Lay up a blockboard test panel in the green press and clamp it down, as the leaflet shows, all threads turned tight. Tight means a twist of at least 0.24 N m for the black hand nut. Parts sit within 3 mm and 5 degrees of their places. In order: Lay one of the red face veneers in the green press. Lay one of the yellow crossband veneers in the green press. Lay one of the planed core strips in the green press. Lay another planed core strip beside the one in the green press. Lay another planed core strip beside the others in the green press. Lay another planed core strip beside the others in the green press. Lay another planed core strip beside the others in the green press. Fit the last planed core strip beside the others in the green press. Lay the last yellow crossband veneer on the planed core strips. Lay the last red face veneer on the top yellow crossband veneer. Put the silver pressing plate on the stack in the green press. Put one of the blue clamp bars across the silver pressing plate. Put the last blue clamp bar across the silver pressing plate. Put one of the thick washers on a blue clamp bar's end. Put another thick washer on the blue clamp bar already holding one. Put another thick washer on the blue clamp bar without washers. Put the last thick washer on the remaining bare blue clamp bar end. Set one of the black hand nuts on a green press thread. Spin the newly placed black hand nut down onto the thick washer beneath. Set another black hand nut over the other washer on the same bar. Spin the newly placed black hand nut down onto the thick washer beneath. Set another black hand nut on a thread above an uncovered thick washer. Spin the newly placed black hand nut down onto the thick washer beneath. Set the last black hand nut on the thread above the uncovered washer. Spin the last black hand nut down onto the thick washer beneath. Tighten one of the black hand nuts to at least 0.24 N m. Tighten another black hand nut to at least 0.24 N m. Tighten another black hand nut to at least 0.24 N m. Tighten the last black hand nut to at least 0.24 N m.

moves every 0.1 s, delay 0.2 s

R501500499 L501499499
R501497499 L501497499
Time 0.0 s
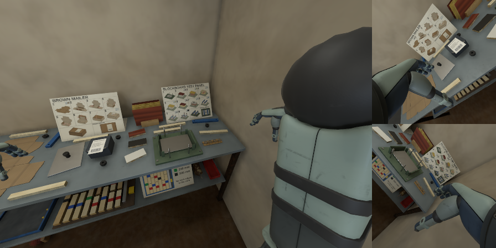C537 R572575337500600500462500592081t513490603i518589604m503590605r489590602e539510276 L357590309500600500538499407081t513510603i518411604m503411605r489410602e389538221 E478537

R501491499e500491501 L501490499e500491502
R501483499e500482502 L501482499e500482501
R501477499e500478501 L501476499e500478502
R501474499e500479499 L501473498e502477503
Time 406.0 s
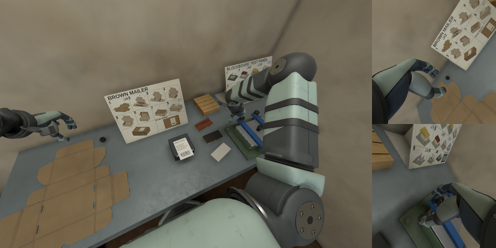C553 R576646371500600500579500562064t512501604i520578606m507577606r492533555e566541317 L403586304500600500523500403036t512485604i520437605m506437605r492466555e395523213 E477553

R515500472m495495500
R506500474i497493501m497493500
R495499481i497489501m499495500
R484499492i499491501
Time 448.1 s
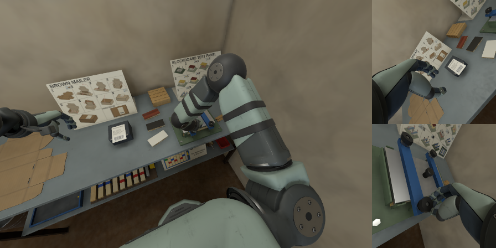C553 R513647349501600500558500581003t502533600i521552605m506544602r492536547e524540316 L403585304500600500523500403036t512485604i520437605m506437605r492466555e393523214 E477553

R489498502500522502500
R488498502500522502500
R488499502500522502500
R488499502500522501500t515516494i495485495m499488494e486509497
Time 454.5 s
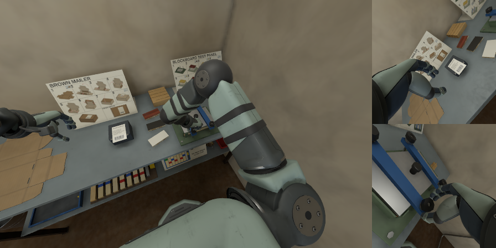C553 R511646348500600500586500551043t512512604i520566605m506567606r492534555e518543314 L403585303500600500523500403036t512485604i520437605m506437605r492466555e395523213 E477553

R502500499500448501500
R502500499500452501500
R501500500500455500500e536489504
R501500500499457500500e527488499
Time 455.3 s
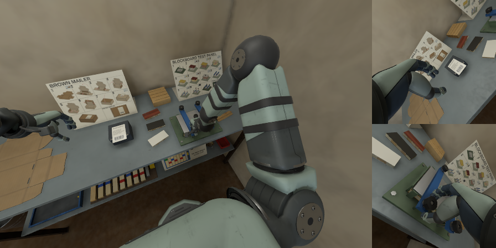C553 R511647347501600499464501593043t512512604i520566605m506567606r492534555e538531314 L403586304500600500523500403036t512485604i520437605m506437605r492466555e395523213 E477553

hold
Rt500501500i500499500m500498499
Rt500505500i500495500m500494499
hold
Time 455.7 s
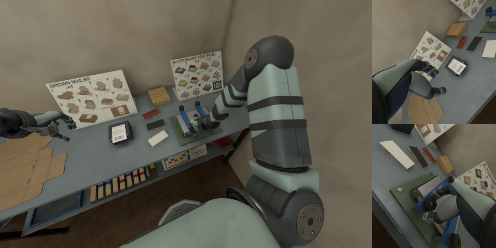C553 R511647348499600501444499583043t512512604i520566605m506567606r492534555e545532315 L403586304500600500523500403036t512485604i520437605m506437605r492466555e394523213 E477553

Rt500505500i500495500m500495500
Rt500504500i500495500m500501500
Rt500504500i500495500
Rt500504500i500501500
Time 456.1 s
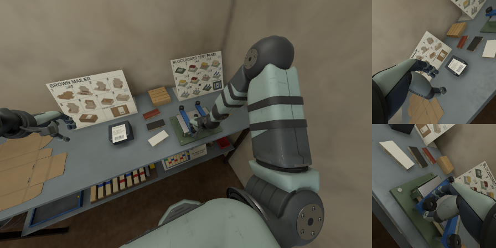C553 R511647348499600500444499583033t513516604i520562605m506562605r492534555e545532315 L403586304500600500523500403036t512485604i520437605m506437605r492466555e395523213 E477553

Rt500504500i500501500
Rt500501500
Rt501508498i499491498m499495499r500500499
Rt502519494i499485496m499489497r500500497
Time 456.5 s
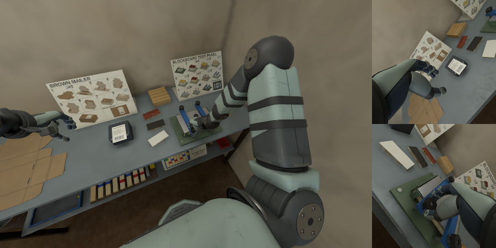C553 R512647348499600500444499583030t513520604i520562606m506564605r492534555e545532315 L403586303500600500523500403036t512485604i520437605m506437605r492466555e395523213 E477553

Rt503528489i498481495m499485496
Rm500488496
R500499499t502526490m500490497r500500498
Rt502520494i498486497m500493498r500500498
Rr500500498
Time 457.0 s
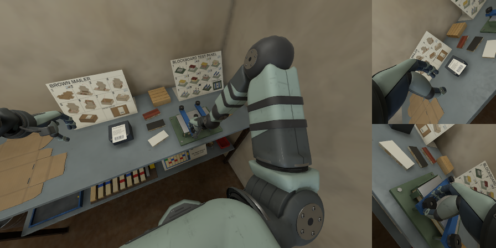C553 R512647348499600500444499583025t513522604i520560605m505560604r492534552e545532315 L403586304500600500523500403036t512485604i520437605m506437605r492466555e395523213 E477553

Rt502523492i498484496m500492497r500500498
Rt502520493i498486496m501493498r500500498
Rt502522493i498485496m501492498r500500498
Rt502524491i498484495m500491497r500501498
R500500498499500500500t503527489i498482494m500489496
Rt503529488
Rr500501499
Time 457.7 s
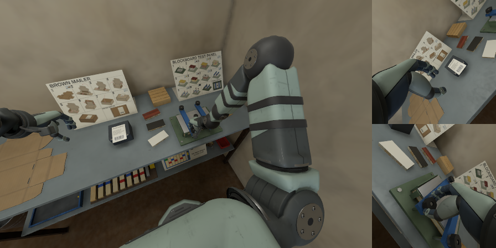C553 R511647348499600500445499583025t513522604i520559606m505560605r492534548e545532315 L403586304500600500523500403036t512485604i520437605m506437605r492466555e395523213 E477553

hold
hold
R499500498500507500500
R499500498500515499500
R500500498500518499500
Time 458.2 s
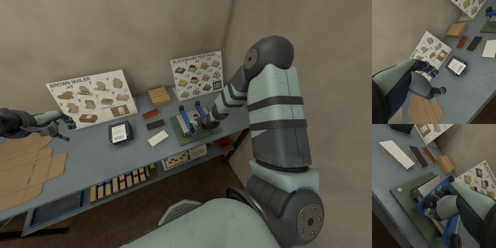C553 R511647348499600500445500583025t512522604i521559605m505560604r492536547e545532315 L403586304500600500523500403036t512485604i520437605m506437605r492466555e394523213 E477553

R500500499500518500500
R501500499500517500500t508528489m499488496
R502500500500517499500
R502499500500518499500t512528489i496483495m499487496
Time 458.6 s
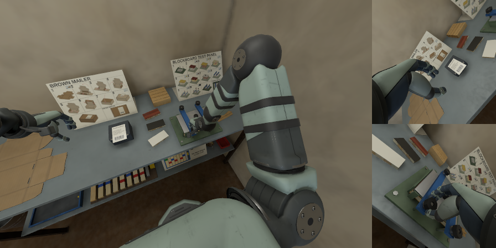C553 R511647348500600499464500593024t508523604i521558605m506560605r492536547e537531314 L403586304500600500523500403036t512485604i520437605m506437605r492466555e395523213 E477553

R502499500501519500500
R502499500501519500500t515528489
R502499500500517500500
R502499499500513500500t518528488m499487495
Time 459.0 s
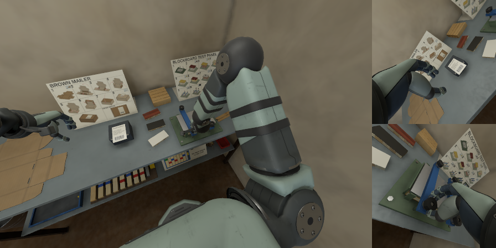C553 R511647348500600500492500600023t505523603i522557605m505560605r492536547e528531311 L403586304500600500523500403036t512485604i520437605m506437605r492466555e395523213 E477553

R502499499500510500500
R502500499500497500500t521528488i495483494
Rt522529487
hold
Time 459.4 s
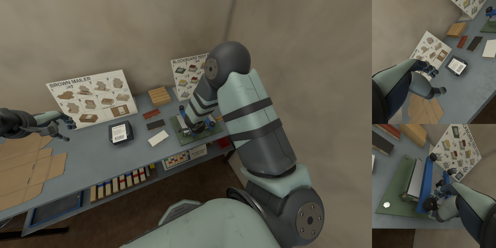C553 R511647348499600500511500599022t502524603i522557605m506560605r492536547e522532310 L403586303500600500523500403036t512485604i520437605m506437605r492466555e395523213 E477553

Rt523529487
R501499499
Rt512519495i497489497m500492498
R501499499500501500500t502503500i499498500m500499500
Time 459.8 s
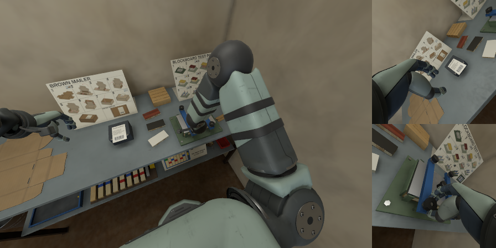C553 R511647348499600500504500600023t504524603i521558605m505560605r492536547e524532310 L403586303500600500523500403036t512485604i520437605m506437605r492466555e395523213 E477553

R501499499500500500500t500499500i500501500m500501500
R501499499500499499500
R501499499500498500500t501500500i500501500m500501500
R501499499500498500500t501499500
Rt501496500i500503500m500504500
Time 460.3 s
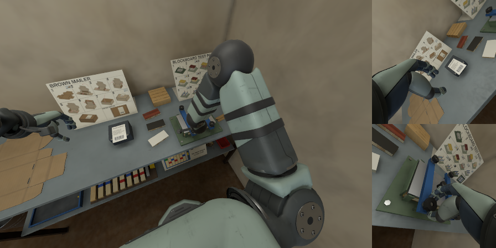C553 R511647348500600500503500600027t502522603i521560606m505562605r492536547e524532310 L403586303500600500523500403036t512485604i520437605m506437605r492466555e395523213 E477553

R501499500t505489500i499507499m500509499r500499503
Rt507490501i499509499m500508500r500498505
Rt507494501i499504500m500504500r500498505
R501499499i499500500m500500501r500499505
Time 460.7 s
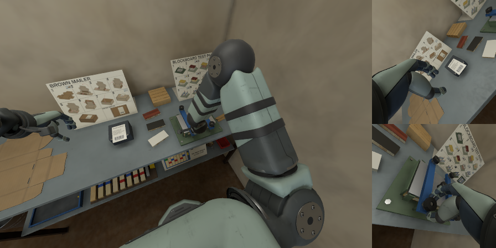C553 R511647348500600500501500600032t503519603i521562606m505564605r492536547e524532310 L403586304500600500523500403036t512485604i520437605m506437605r492466555e395523213 E477553

Rt503500500m500498500r500500504
R501498499500499500500m500497500
R501489499500498500500m500497500
R503479500500495500500t501499500i500501500m500499500
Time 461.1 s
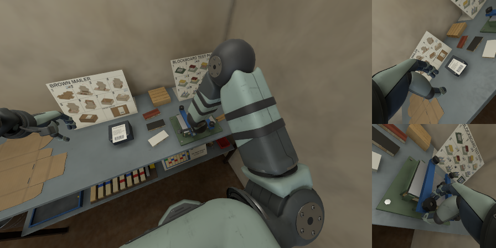C553 R511647348500600500501500600045t511511604i520567605m505570605r492533554e524531310 L403586304500600500523500403036t512485604i520437605m506437605r492466555e395523213 E477553

R508477502499485501500
R514479504499475501500
R519485506500471501500
R520490507500469501500
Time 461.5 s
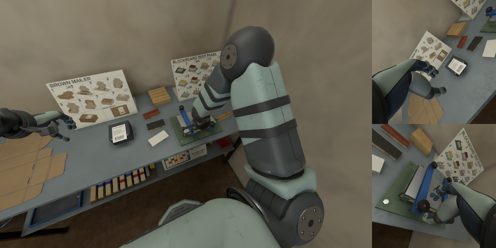C553 R513640348500600499489501599044t513511604i520568605m505567605r492534555e533525308 L404586304500600500523500403036t512485604i520437605m506437605r492466555e395523213 E477553

R519493507500469500500
R518495507500469500500
R518496506500469500500
R518496506500469500500
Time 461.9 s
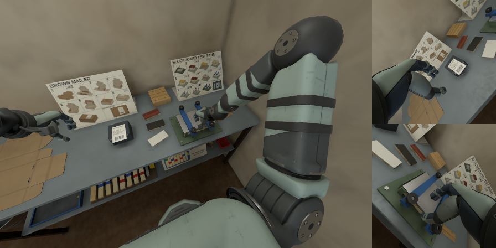C553 R520635352500600499447500585044t513511604i520568605m505568605r492534555e556523308 L403586304500600500523500403036t512485604i520437605m506437605r492466555e394523213 E477553

R518497507500470500500
R519499507500470501500
R520501506500470501500
R520503507500470500500
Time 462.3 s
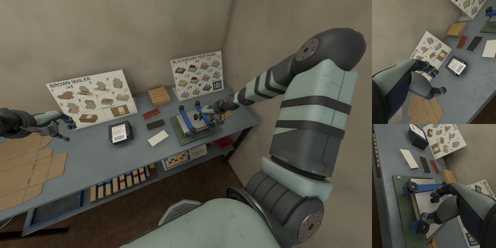C553 R528633355500600499415500552044t513511604i520568605m505568605r492534555e568527309 L403586304500600500523500403036t512485604i520437605m506437605r492466555e394523213 E477553

R518507506500473500500
R515510504500476500500
R509510502500483500500
R504508500500490500500
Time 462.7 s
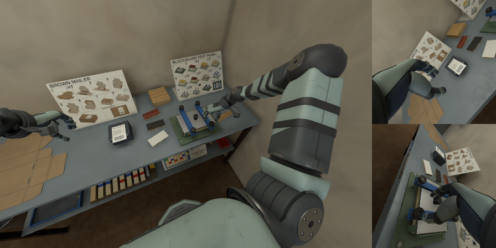C553 R536635359499600500400499510044t513511604i520568605m505568605r492534555e571536313 L403586304500600500523500403036t512485604i520437605m506437605r492466555e394523213 E477553

R501505499500495500500
R500502499500498500500
hold
hold
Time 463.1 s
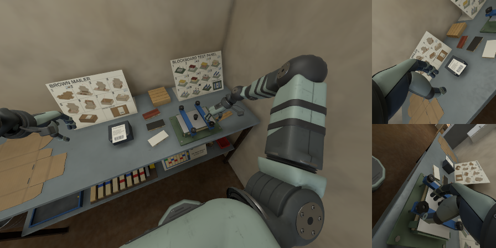C553 R539639360499600499400499491044t513511604i520568605m505568605r492534555e571542316 L403586303500600500523500403036t512485604i520437605m506437605r492466555e394523213 E477553

hold
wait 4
R499507500501497500500t500501500i500499500m500499500
R499515501501494500500t500505500i500498500m500498500
R499517501501494499500t500501500i500499500m500499500
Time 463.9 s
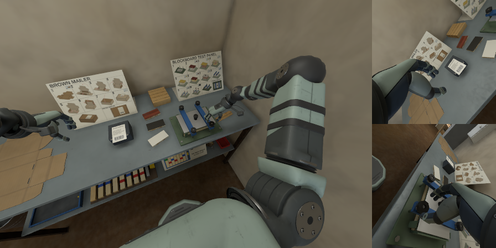C553 R539639360499600499400499491044t513511604i520568605m505568605r492534555e571542317 L403586304500600500523500403036t512485604i520437605m506437605r492466555e394523213 E477553

R500515500501496500500
R500508499500498500500
R500502498500499500500
R500499498
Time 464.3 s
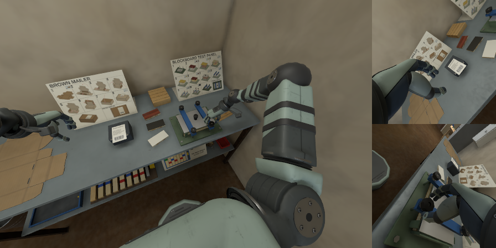C553 R538646360500600501401500483041t513513604i520567605m505566605r492534555e569548320 L403586304500600500523500403036t512485604i520437605m506437605r492466555e394523213 E477553

Rt500501500i500499500m500499500
Rt500505500i500495500m500495500
hold
Rt500504500i500495500m500495500
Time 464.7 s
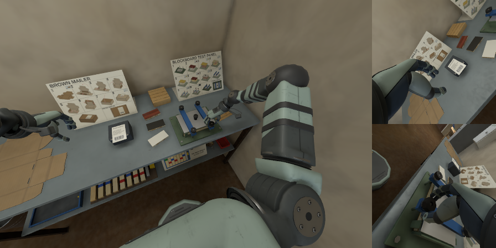C553 R538647361500600500402500482042t513512604i520566605m505566605r492534555e569549320 L403586303500600500523500403036t512485604i520437605m506437605r492466555e394523213 E477553

Rt500503500i500496500m500495500
Rt500503500i500496500m500495500
Rt500503500i500498500m500495500
Rt500499500i500499500m500499500
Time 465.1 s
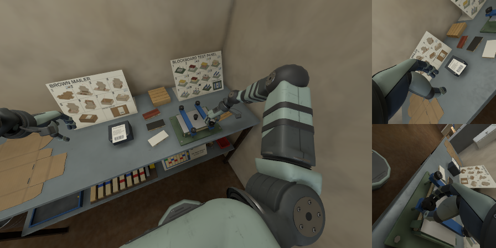C553 R538647361500600500402500482031t513517604i520561605m505560605r492534555e569549320 L403586303500600500523500403036t512485604i520437605m506437605r492466555e394523213 E477553

Rt501511498i499495499m500495498r500500499
Rt502522494i499489497m500490496r500500498
Rt503530489i498485495m499486494r500500497
hold
Rt503529489i498484495m499486494r500500498
Rm500487495r500500498
